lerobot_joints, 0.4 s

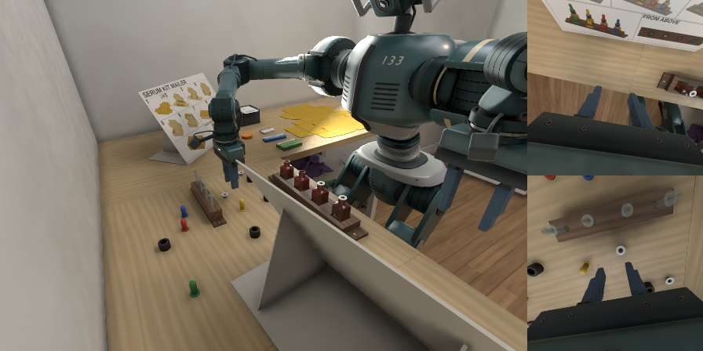R joints 91 34 -100 96 -91 80 -118, 475 -137 60, 0 0 -100, 0 -100 0, 36. L joints 93 92 -74 132 102 -104 42, 292 362 194, 1 0 -100, 0 -100 0, 47. Torso joints 363. Base. Camera 708 501 454, -41 -77 -49, -87 49 -4
{"right_j1.pos": 90.7, "right_j2.pos": 34.4, "right_j3.pos": -100.0, "right_j4.pos": 96.2, "right_j5.pos": -90.6, "right_j6.pos": 80.4, "right_j7.pos": -118.0, "right_grip.pos": 33, "left_j1.pos": 92.7, "left_j2.pos": 91.6, "left_j3.pos": -73.8, "left_j4.pos": 131.6, "left_j5.pos": 102.4, "left_j6.pos": -103.8, "left_j7.pos": 41.8, "left_grip.pos": 43, "t1.pos": 363.3, "forward.pos": 0.0, "left.pos": 0.0, "turn_left.pos": 0.0}

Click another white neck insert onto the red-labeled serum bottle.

{"right_j1.pos": 89.6, "right_j2.pos": 35.2, "right_j3.pos": -100.2, "right_j4.pos": 91.6, "right_j5.pos": -91.1, "right_j6.pos": 79.6, "right_j7.pos": -123.3, "right_grip.pos": 33, "left_j1.pos": 92.7, "left_j2.pos": 91.5, "left_j3.pos": -73.8, "left_j4.pos": 131.6, "left_j5.pos": 102.3, "left_j6.pos": -103.8, "left_j7.pos": 41.8, "left_grip.pos": 43, "t1.pos": 363.2, "forward.pos": 0.0, "left.pos": 0.0, "turn_left.pos": 0.0}
